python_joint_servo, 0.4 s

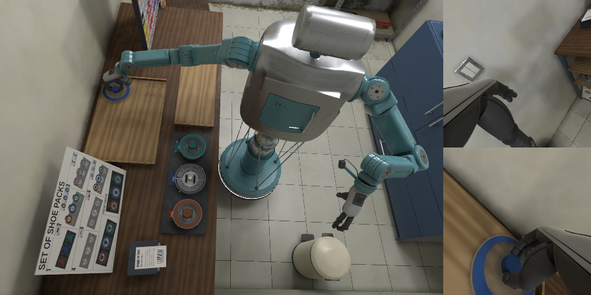R joints -25 44 62 52 41 -45 8, 78 -833 31, 0 -2 -100, 26 -97 2, 33, tips 15 22 124, 24 70 125, 6 71 125. L joints 49 53 -35 129 47 -97 51, 445 251 270, 0 0 -100, -100 0 0, 96, tips 15 12 123, 21 -106 124, 4 -106 125. Torso joints 410. Base. Camera 766 -179 1176, -43 -3 -90, -27 96 9
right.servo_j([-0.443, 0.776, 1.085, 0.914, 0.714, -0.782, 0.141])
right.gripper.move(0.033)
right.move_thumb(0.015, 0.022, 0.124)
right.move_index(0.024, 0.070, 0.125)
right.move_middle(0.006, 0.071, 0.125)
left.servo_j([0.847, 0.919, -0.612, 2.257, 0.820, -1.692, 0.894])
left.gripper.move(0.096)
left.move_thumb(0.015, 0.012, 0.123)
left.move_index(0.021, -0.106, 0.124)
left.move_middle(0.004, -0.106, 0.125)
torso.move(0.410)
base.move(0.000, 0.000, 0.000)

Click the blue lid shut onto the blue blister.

right.servo_j([-0.503, 0.768, 1.134, 1.032, 0.701, -0.869, 0.196])
right.gripper.move(0.018)
right.move_thumb(0.016, 0.035, 0.121)
right.move_index(0.023, 0.063, 0.124)
right.move_middle(0.006, 0.063, 0.123)
